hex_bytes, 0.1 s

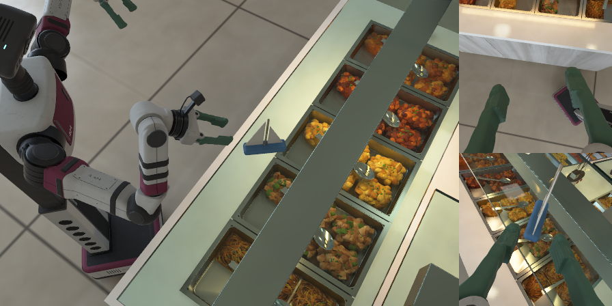R -23 838 528, 82 54 18, 23 -2 -97, 40. L -333 849 969, 53 82 -19, -22 -9 -97, 73. Camera 954, -1 87 48, 100 1 0

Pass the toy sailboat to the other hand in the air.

7C880277F8B87DF7739998D781C8C376A88E85F452
